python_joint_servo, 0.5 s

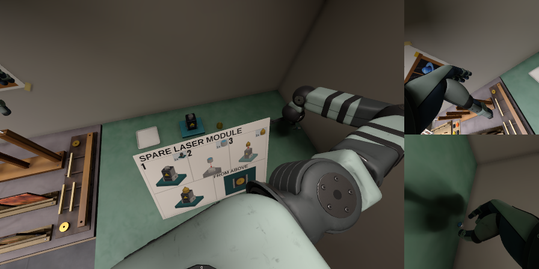R joints 107 95 48 104 67 51 -41, 276 -608 50, -39 -29 -87, 64 -76 -4, 20, tips 13 17 104, 13 62 106, 5 36 63, -8 34 56. L joints 168 -14 -21 103 -28 -28 11, 524 212 426, 0 0 -100, -100 0 0, 81, tips 13 10 103, 18 -89 104, 3 -89 105, -11 -90 102. Torso joints 769. Base. Head -29 60. Camera 112 -34 685, 43 -24 -87, -48 -88 0
right.servo_j([1.859, 1.650, 0.835, 1.810, 1.173, 0.895, -0.723])
right.gripper.move(0.020)
right.move_thumb(0.013, 0.017, 0.104)
right.move_index(0.013, 0.062, 0.106)
right.move_middle(0.005, 0.036, 0.063)
right.move_ring(-0.008, 0.034, 0.056)
left.servo_j([2.932, -0.246, -0.363, 1.797, -0.494, -0.495, 0.184])
left.gripper.move(0.081)
left.move_thumb(0.013, 0.010, 0.103)
left.move_index(0.018, -0.089, 0.104)
left.move_middle(0.003, -0.089, 0.105)
left.move_ring(-0.011, -0.090, 0.102)
torso.move(0.769)
base.move(0.000, 0.000, 0.000)
head.move(-0.498, 1.051)

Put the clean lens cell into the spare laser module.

right.servo_j([1.731, 1.708, 0.800, 1.869, 0.757, 1.091, -1.260])
right.move_middle(0.005, 0.037, 0.063)
right.move_ring(-0.008, 0.034, 0.055)
left.servo_j([2.933, -0.247, -0.363, 1.798, -0.495, -0.495, 0.184])
